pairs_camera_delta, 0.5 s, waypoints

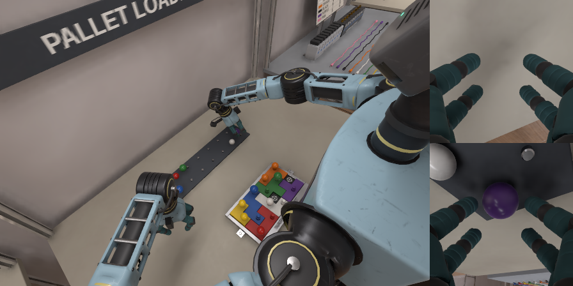R 112 -69 1032, 48 47 74, -28 -72 64, 43, tips 19 -30 131, 19 30 131, -19 29 131, -19 -30 131. L -113 241 652, 8 64 76, 98 -20 7, 40, tips 18 28 131, 19 -28 131, -19 -28 131, -19 28 131. Base. Camera 1651, -8 -64 -76

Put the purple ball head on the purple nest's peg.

R: position x=+1 y=+3 z=+5 rotation rx=+0.1 ry=-0.1 rz=+0.1 grip=-10 thumb thumb_x=+0 thumb_y=+5 thumb_z=+0 index index_x=+0 index_y=-5 index_z=+0 middle middle_x=+0 middle_y=-5 middle_z=+0 ring ring_x=+0 ring_y=+5 ring_z=+0 | L: position x=+0 y=+0 z=+0 thumb thumb_x=+0 thumb_y=+0 thumb_z=+0 index index_x=+0 index_y=+0 index_z=+0 middle middle_x=+0 middle_y=+0 middle_z=+0 ring ring_x=+0 ring_y=+1 ring_z=+0 | base forward=+0 left=+0 turn_left=+0.0
